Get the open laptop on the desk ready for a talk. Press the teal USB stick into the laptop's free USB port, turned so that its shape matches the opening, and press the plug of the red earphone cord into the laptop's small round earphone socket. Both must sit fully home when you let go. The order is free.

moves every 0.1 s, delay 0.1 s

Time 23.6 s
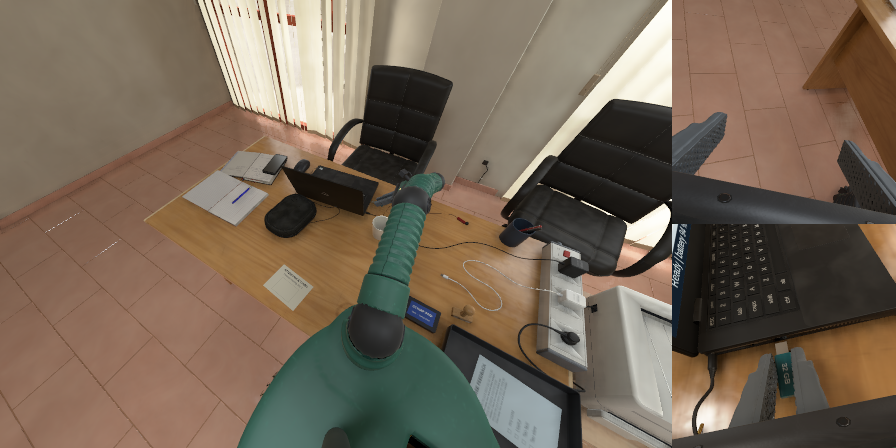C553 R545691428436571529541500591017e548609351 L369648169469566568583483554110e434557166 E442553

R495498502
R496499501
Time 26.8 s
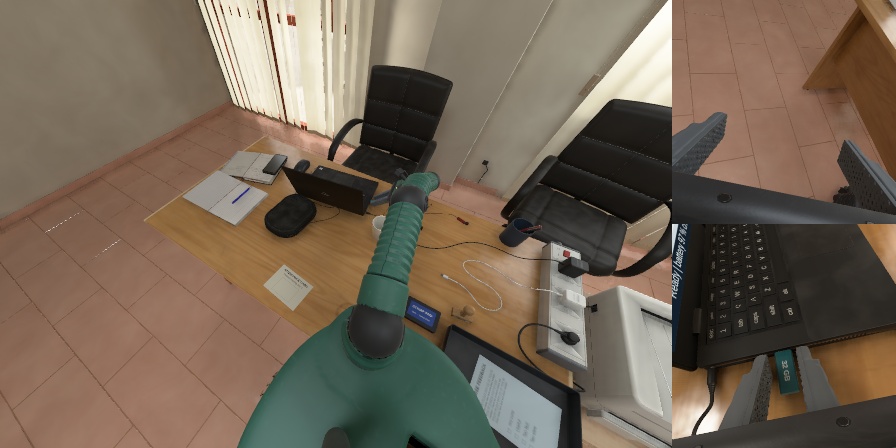C553 R542691429435571529541500591027e546609351 L369648169469566568583483554110e435557166 E442553

R503486495499501498500
R506474491497502495500
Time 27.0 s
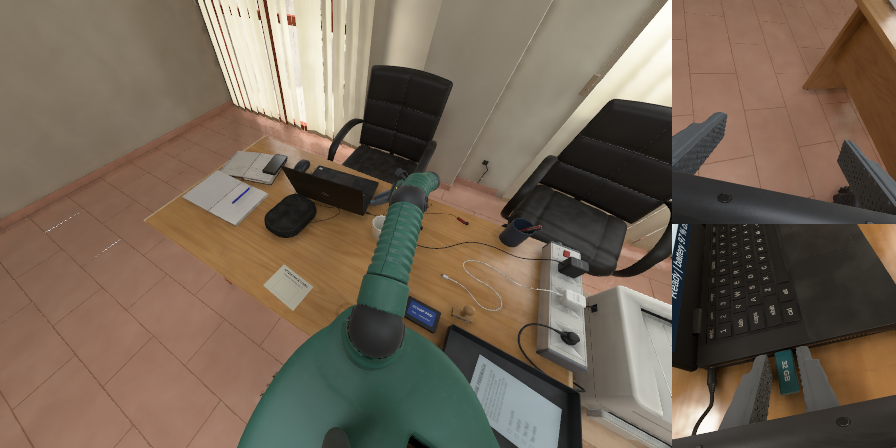C553 R542690428436571529541500591027e545606351 L369648169469566568583483554110e434557166 E442553

R507468485494503489500e474458496
R506469478490505484500
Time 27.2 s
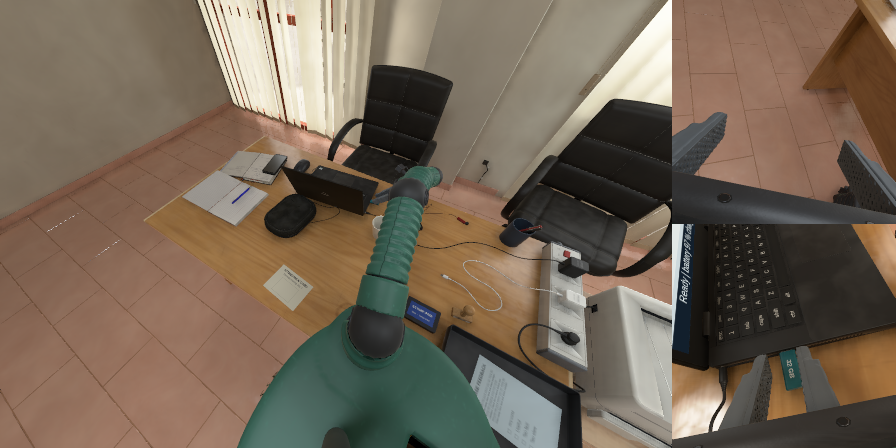C553 R544684426442577528544500590027e540598350 L369648169468566568583484554110e434557166 E442553

R506472471488506480500
R508477467487507479500
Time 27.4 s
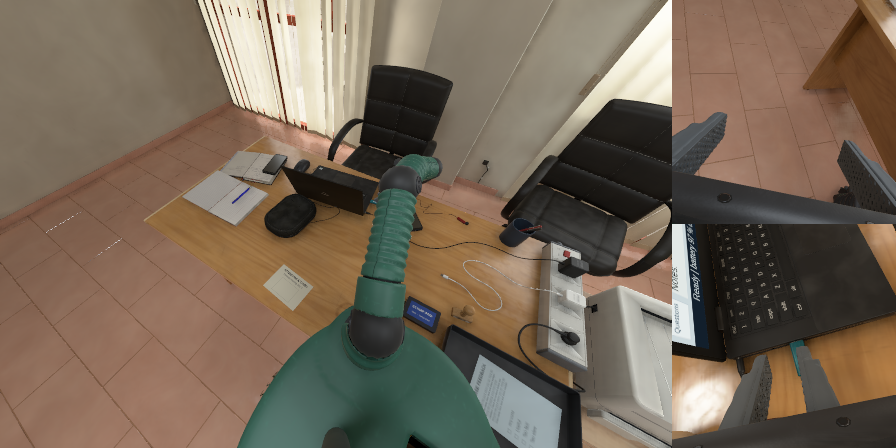C553 R545678420455586523548501588027e532587348 L369648169469566568582483554110e435557166 E442553

R510482465488507481500
R511486464489506483500
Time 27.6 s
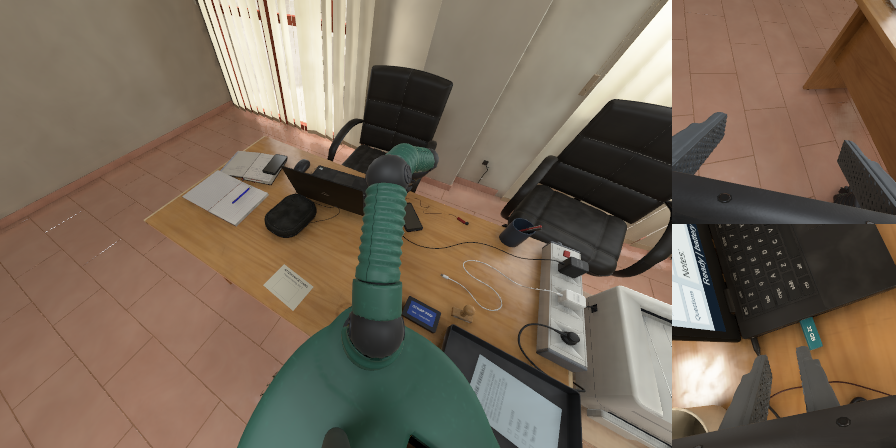C553 R547675415466592519552501586027e527583346 L369649169469566568582483554110e435557166 E442553

R511491467490504485500
R510493471492504487500
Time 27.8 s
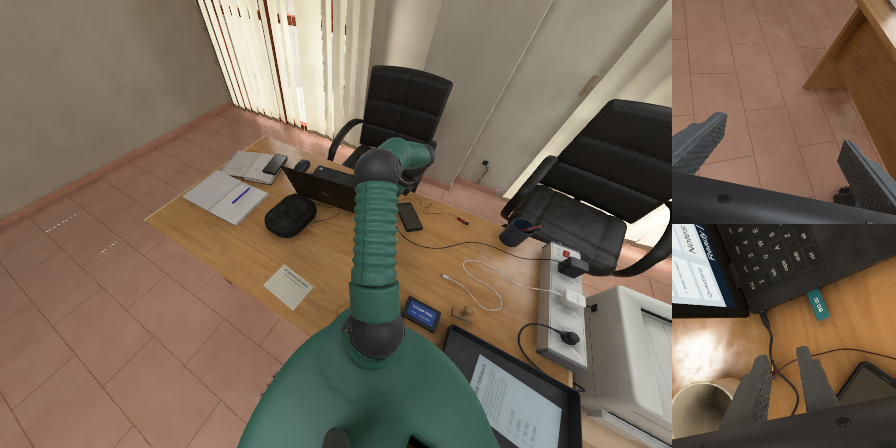C553 R550672406480597513556501583027e518575342 L369649169469566568582483554110e435557166 E442553

R508496477493503490500
R506497482495502493500
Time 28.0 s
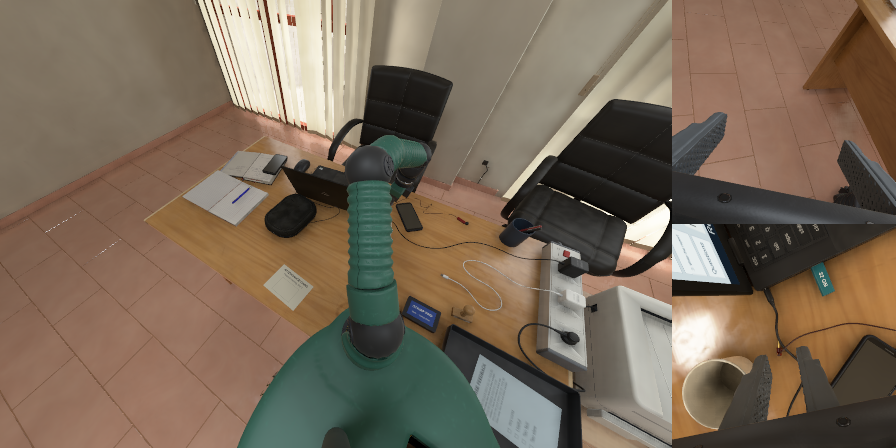C553 R551672401488599509558500581027e514573340 L369649169469566568582483554110e435557166 E442553

R503498490497501496500
R502498496
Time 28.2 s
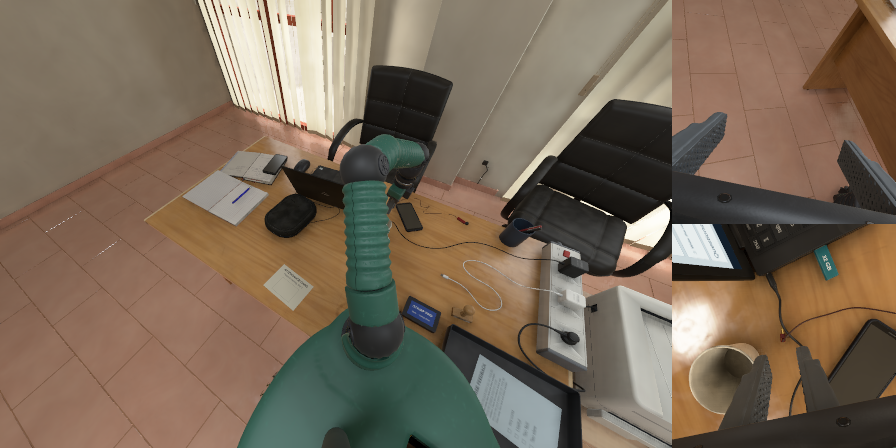C553 R552671399491599507559500581027e512572339 L369649169469566568582483554110e435557166 E442553

hold
hold
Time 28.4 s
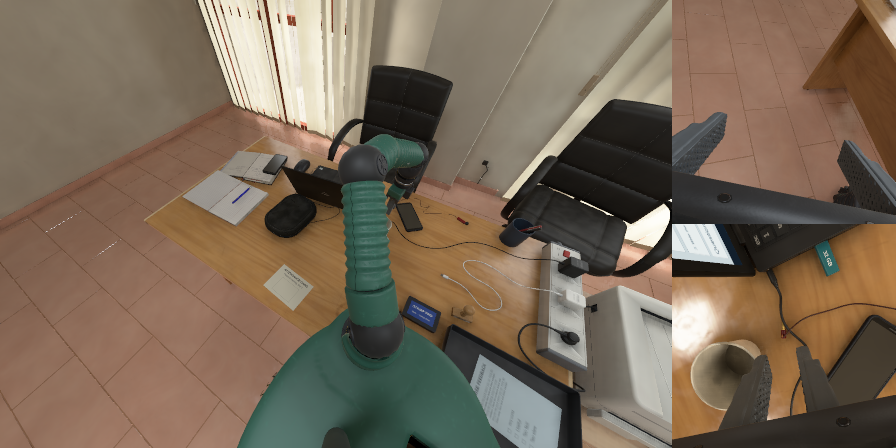C553 R552671399491599506559500581027e512572339 L369649169469566568583483554110e435557166 E442553

hold
hold
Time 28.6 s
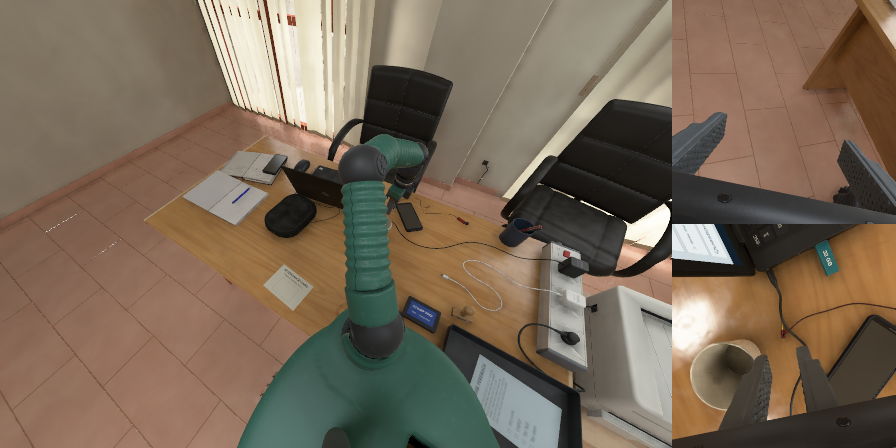C553 R552671399491599506559500581027e512572339 L369649169469566568583483554110e435557166 E442553

R502503499497502499487
R504509498494505498500
